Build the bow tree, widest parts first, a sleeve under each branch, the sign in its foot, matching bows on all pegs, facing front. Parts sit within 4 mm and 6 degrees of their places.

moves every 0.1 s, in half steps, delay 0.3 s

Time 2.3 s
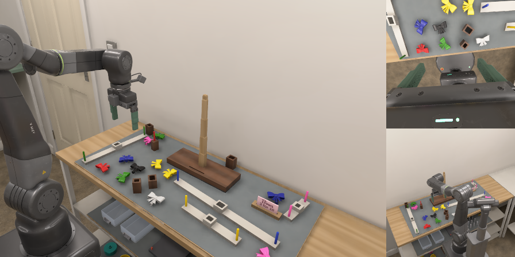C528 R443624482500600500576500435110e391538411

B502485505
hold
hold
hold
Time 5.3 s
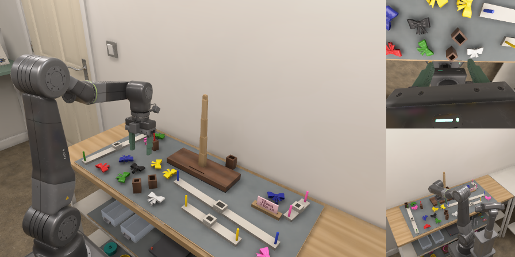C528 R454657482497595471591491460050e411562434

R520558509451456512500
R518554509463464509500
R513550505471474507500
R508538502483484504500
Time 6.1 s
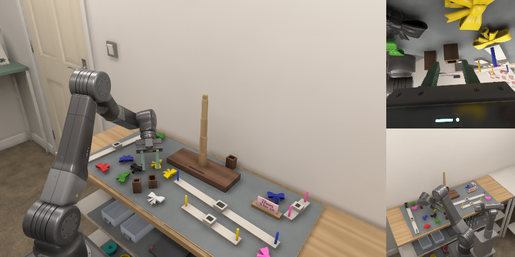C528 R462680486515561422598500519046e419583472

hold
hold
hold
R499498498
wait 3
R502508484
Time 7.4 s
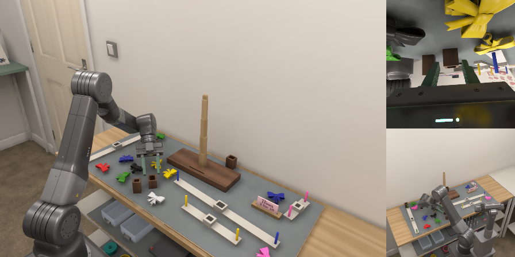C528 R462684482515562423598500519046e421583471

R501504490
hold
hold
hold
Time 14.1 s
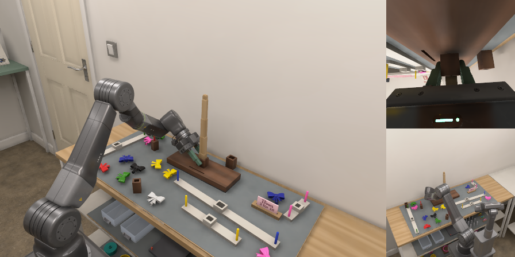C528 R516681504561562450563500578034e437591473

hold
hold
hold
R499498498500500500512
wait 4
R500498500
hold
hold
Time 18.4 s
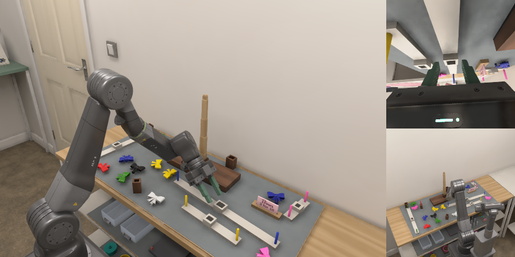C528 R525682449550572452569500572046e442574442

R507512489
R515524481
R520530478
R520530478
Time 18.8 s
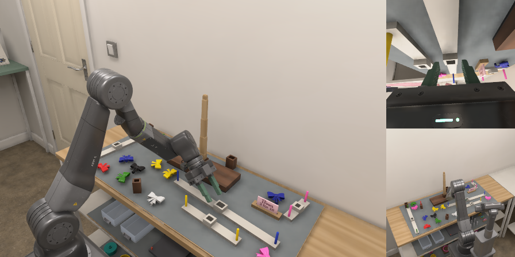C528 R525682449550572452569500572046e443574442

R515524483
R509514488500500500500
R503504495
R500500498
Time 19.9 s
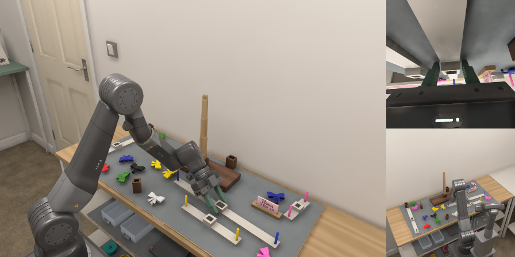C528 R530689444550572452569500572046e450578443

hold
R498490500
R498476500
R497450503
R496418509
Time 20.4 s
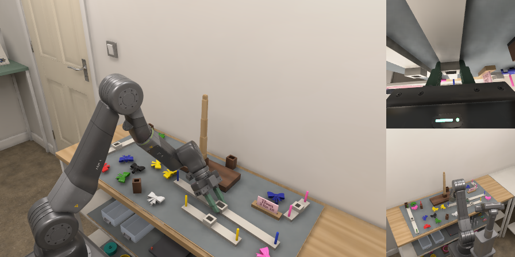C528 R530689444550572452569500572034e450578443

R493392519
R490376531
R488370538498498500500
R485370544
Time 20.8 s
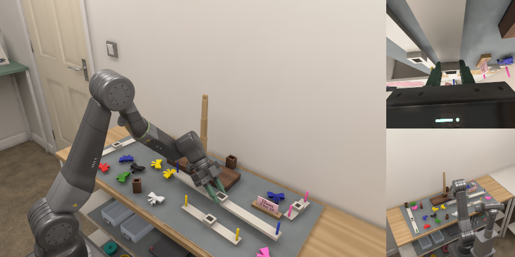C528 R529673446550572452569500572034e441572438

R484372547500498500500
R484374554500498500500
R484376556500496498500
R483382560
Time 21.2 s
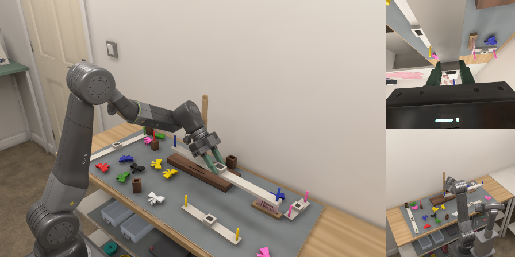C528 R527649454551572452568500573034e433567435

R480386561500498500500
R481394565500496500500
R479398573
R477400583
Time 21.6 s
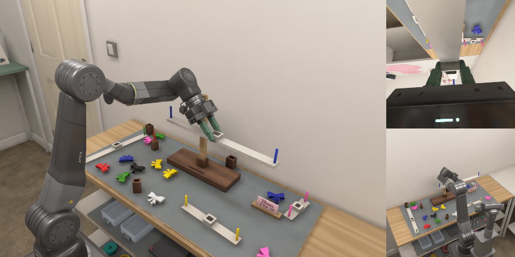C528 R523621468552572454567500575034e426565435

R475412593498496500500
R475430597
R476458593
R482488580500498498500
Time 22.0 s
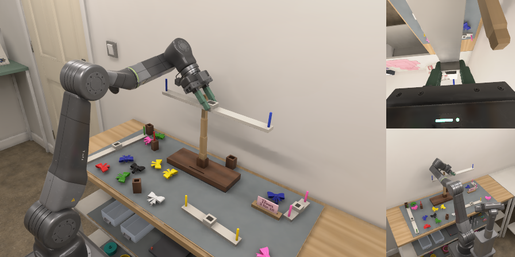C528 R518600486553572455565500576034e427569445

R491508553
R500516525
R505516505
hold
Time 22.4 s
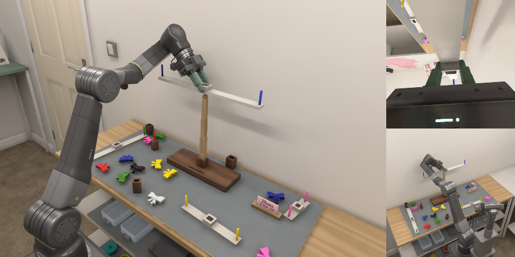C528 R515596503554572456563500577034e430577458

hold
hold
hold
hold
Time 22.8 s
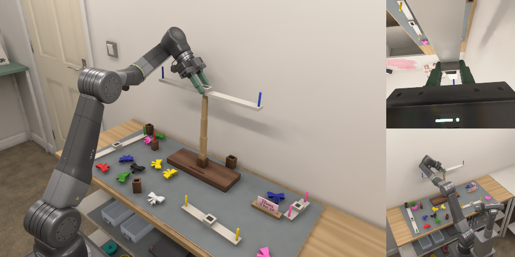C528 R515598504554572456563500577034e430578459

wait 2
R499500496
R499504496500498502500
R499512498
R499524498
R499548498
R499572498
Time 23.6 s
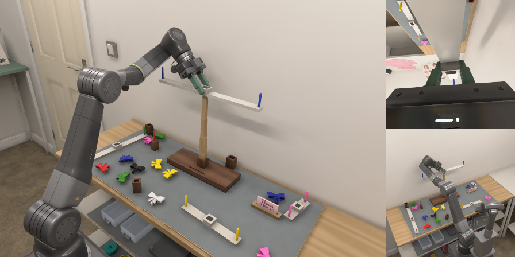C528 R515599504554572456563501578034e430577459

R498592500
R498602500
R499604498
R499600498
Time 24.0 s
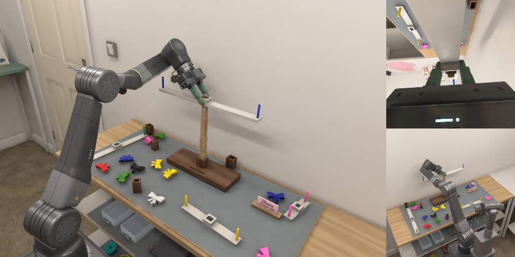C528 R516612504554572456563501578034e429576457

R499592498
R498584500
R499578498
R499574498
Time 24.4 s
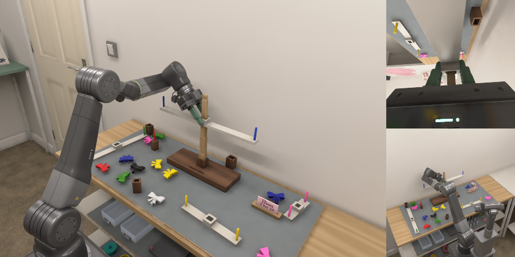C528 R516634504554572456563501578034e429576458

R499570498
R498566500
R498562500
R499554498
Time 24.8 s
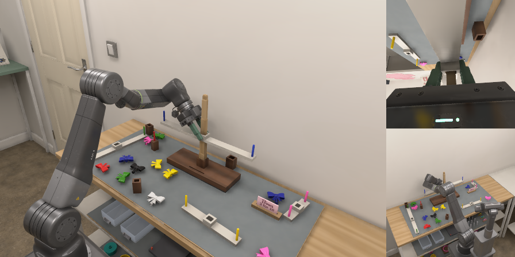C528 R515653504554572456563501578034e432579461

R499548498
R499542498
R499534498
R499528498
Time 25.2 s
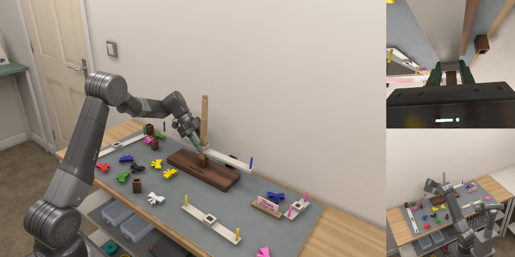C528 R515664504554572456563501578034e433582464

R499518498
R499510498
hold
R499500498
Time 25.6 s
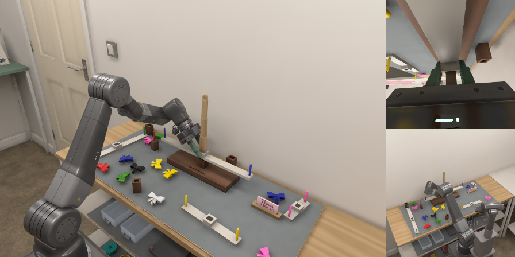C528 R515672504554572456563501578034e435585467

hold
hold
R499498498500500500510
R499498498500500500508
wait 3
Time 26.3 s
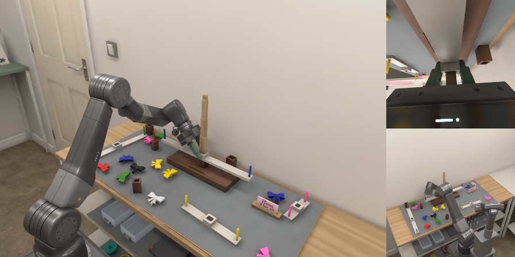C528 R515672504554572456563501578035e435585467

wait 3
R493488504500500500521
R483476512
R465454522502502500500
R452436527504504501500
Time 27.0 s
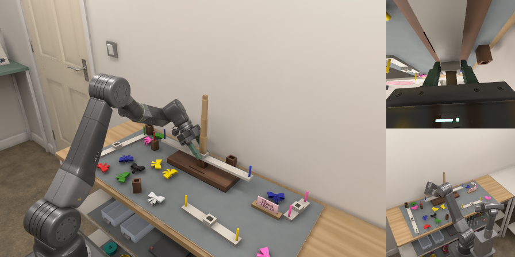C528 R515672504554572456563501578042e435585467

R442426516512506503500
R439426495521512505500
R442428467532520510500
R451436448540526514500
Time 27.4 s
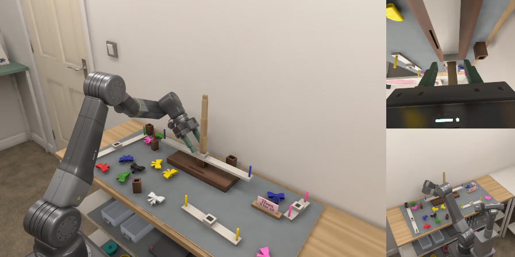C528 R509664508553573456564500577063e430582466

R469450434549530517500
R491466430556534516500
R517486432560536517500
R541504444561538520500
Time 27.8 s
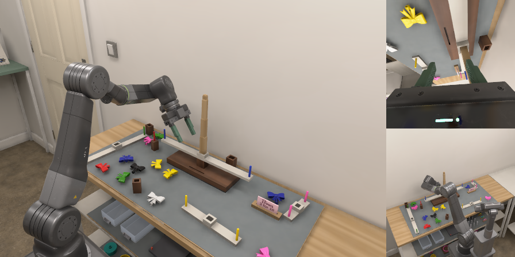C528 R497649503543584467574489567063e422570451

R563520464563540520500
R577530482565540521500
R591542500565538519500
R599548515563538518500
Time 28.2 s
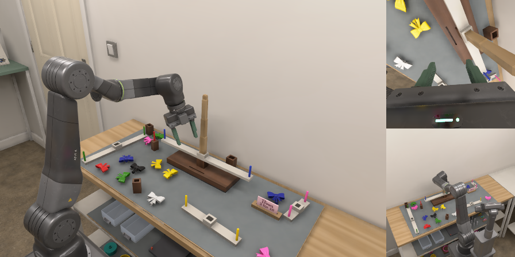C528 R501646489524597503592476532063e421562429

R602556530560536517500
R599558540554534516500
R590558543544528513500
R577554546535520509500
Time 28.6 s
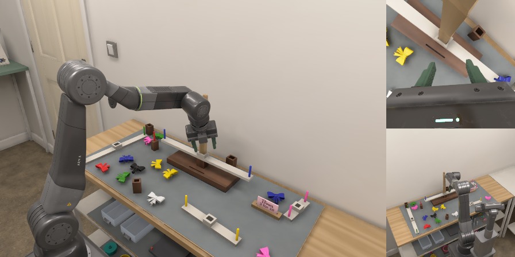C528 R521655490517589542599484495063e437567429

R557548545523512506500
R539542541514508503500
R523530533508504502500
R509520521
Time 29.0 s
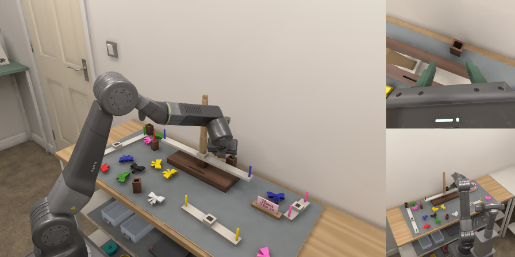C528 R539666498519576562597496474063e451575433

R501508511
hold
hold
hold
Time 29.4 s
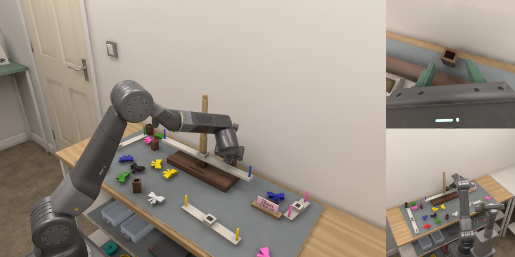C528 R545673504520572566596501470063e459581437

hold
hold
R496498501
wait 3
R501510513
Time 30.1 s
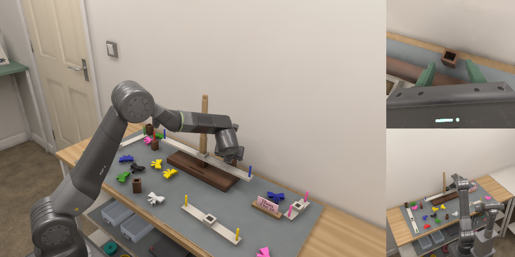C528 R545674505520572566596500471063e459581438

R506520526
R506530533
R507530531500498498500
R504522524
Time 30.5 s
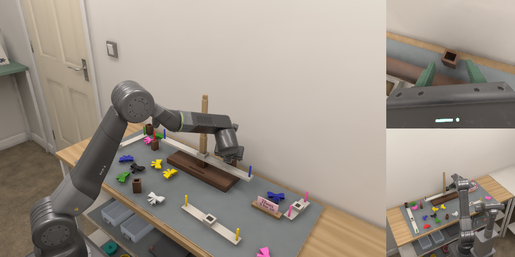C528 R545675507520572566596500471063e460583440

R503514513
hold
hold
hold
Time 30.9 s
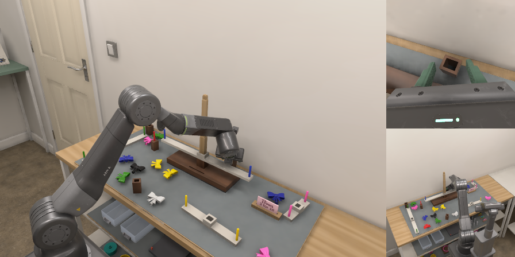C528 R547681513520572567596500472063e463587443

R498498500
R498498500500500500467
hold
hold
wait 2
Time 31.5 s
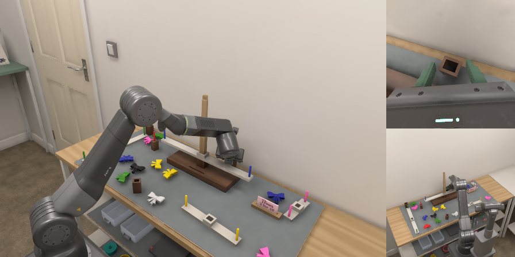C528 R547682513520572567596500471063e463587443

hold
R498496500
R498484500
R498466500
R498436500
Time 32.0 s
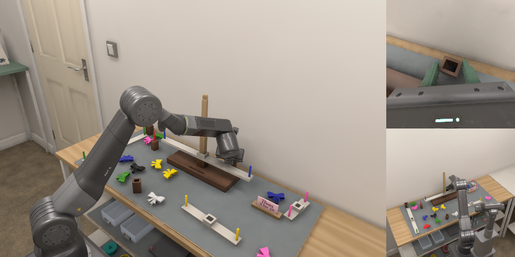C528 R547682513520572567596500471047e463587443

R498410501
R496386501
R494372499
R490366498
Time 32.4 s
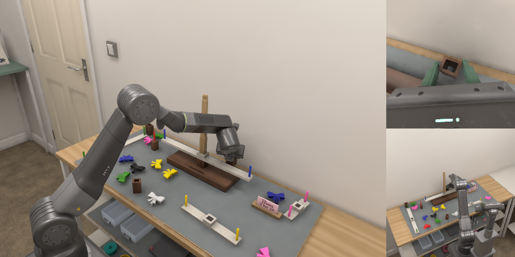C528 R547672513520572567596500471047e459583441

R486366497
R480368497
R477368494
R473370493500504500500
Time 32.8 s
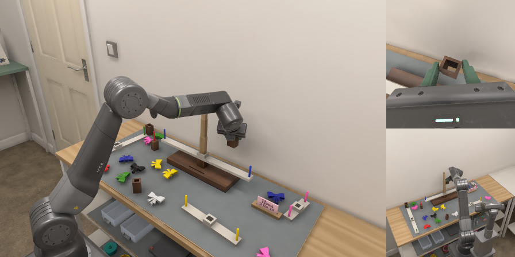C528 R546646513520572566596500471047e451576437

R469370492500508500500
R461372490500514500500
R452378486500520500500
R440388483500524500500
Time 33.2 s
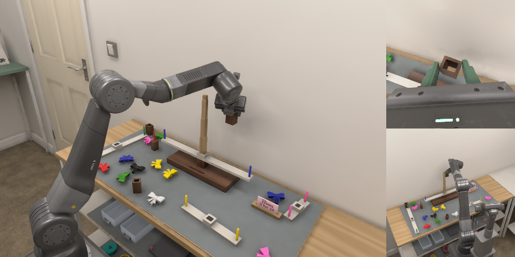C528 R542618511521572566595500469047e443570433

R433400481500528500500
R429430480500528500500
R428462482500526500500
R437496486500522500500
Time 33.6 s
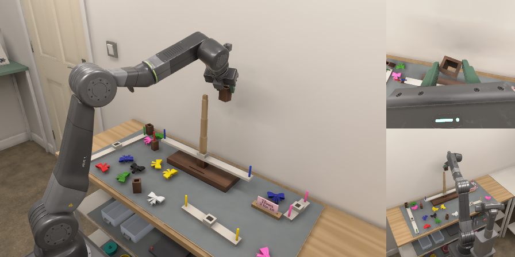C528 R531593508531572562589500455047e429564428

R450516494500518500500
R473524499500510500500
R491522504500504500500
R499514504
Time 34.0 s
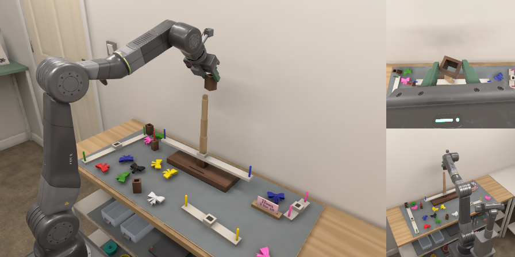C528 R518586505541572556581500441047e418560422

hold
hold
hold
hold
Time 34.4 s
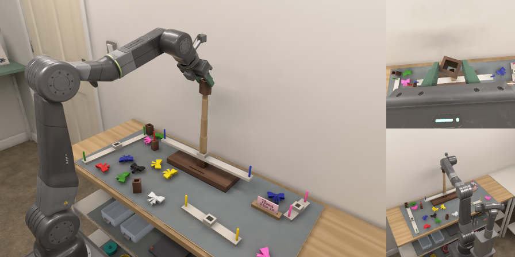C528 R515591506544572554578500437046e415559420

hold
R500498498
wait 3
R498500500500492500500
R498500500500482500500
R498500500500474500500
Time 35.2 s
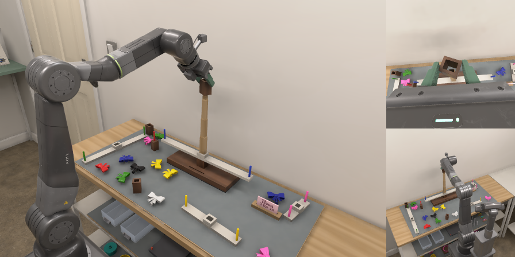C528 R515591506544572554578500437046e415559420

R498498500500468500500
R498498500502464500500
R496498499502464500500
R496498499500472500500
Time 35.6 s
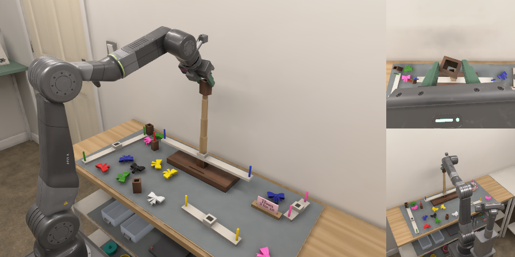C528 R515591506537572558584500446046e417560420

R498498500500482500500
hold
hold
hold
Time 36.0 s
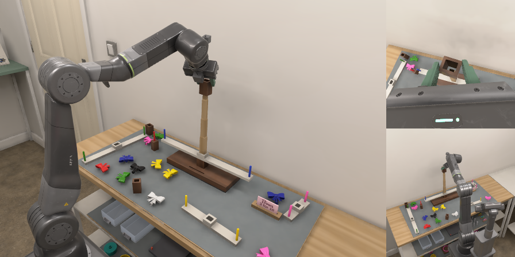C528 R515591506522572566595500468046e421561422

hold
R496500499500498498500
R496504499
R496512499500500500500
R498524500
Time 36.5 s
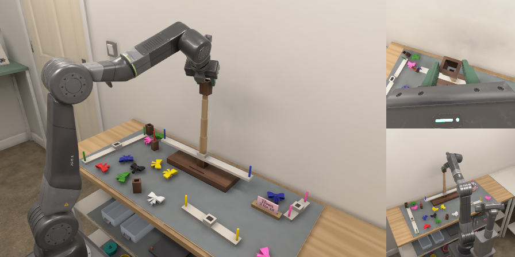C528 R515591506520572567596500471046e422561422

R498548500
R499570498
R499582498
R499584498
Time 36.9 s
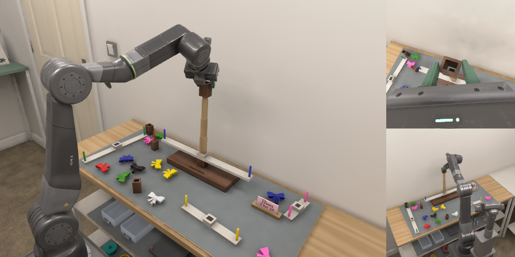C528 R515594506520572567596500472046e422561422

R496580499
R496576499
R498574500
R498572500
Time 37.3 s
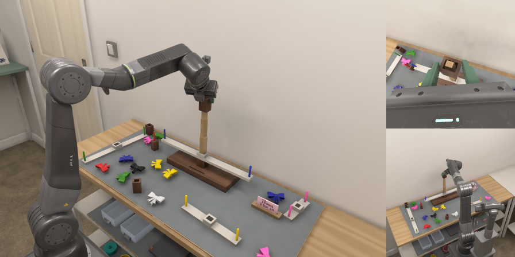C528 R515613506520572567596500472046e422561422

R499564498
R499556498
R499550498
R498548500
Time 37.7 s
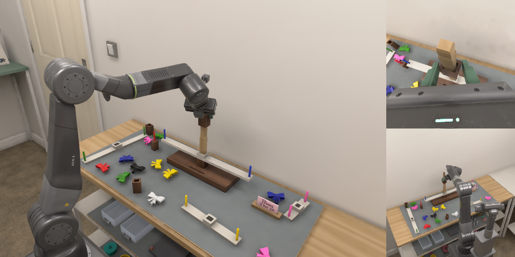C528 R515629506520572567596500472046e425562423

R498544500
R498544500
R499544498
R499546498
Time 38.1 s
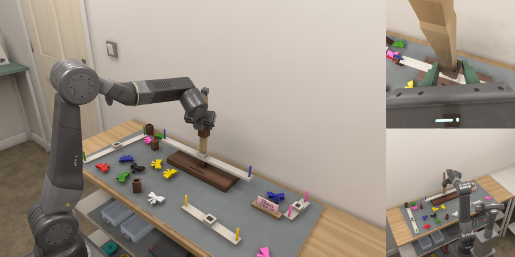C528 R515640506519572567596500472046e427563425

R499544498
R499542498
R498534500
R498526500
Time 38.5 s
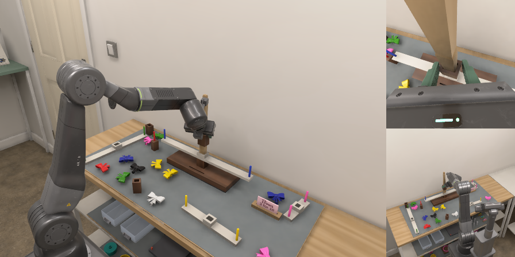C528 R515650506520572567596500472046e431564428

R499518498
R499510498
R498504500
hold
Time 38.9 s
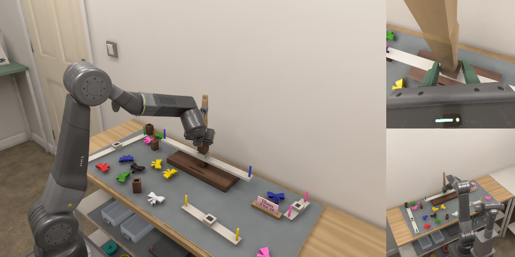C528 R515657506520572567596500472046e433566429

hold
R498500500500500500510
hold
hold
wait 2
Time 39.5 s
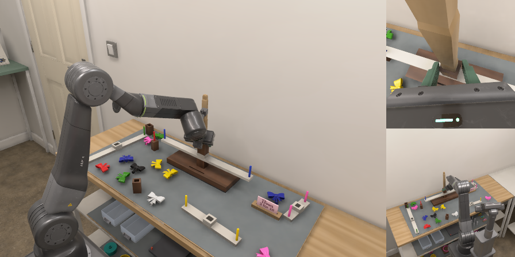C528 R515658506520572567596500472046e433566429

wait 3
R495488488
R491476477
R486464467
R480458466499498498500
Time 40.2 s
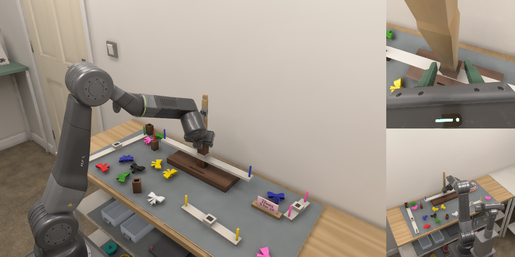C528 R515658506520572567596500472056e433566429

R463458476494492492500
R443462490491484485500
R418472508486474474500
R400480520480464464500
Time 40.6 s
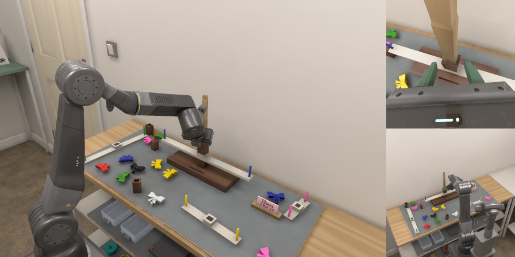C528 R512650499520572567596499473056e425562423

R391490530474456456500
R394500535471452451500
R398508536471450451500
R404512538471448451500
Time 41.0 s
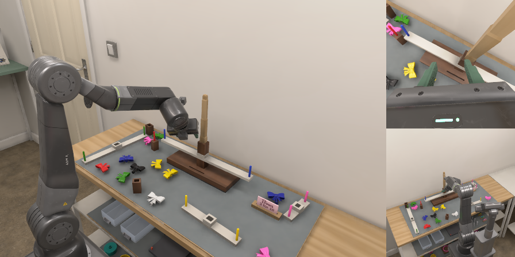C528 R494645502522575562597476496056e411558417

R410514537472448449500
R415518536472448449500
R417522535472450449500
R418524537472450449500
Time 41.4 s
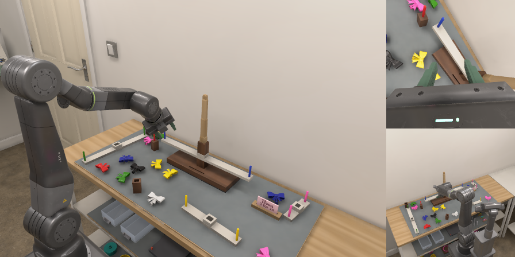C528 R472647510529579554576447538056e404557414

R418526537471450451500
R420528538471448451500
R420532540472448449500
R417536541472448449500
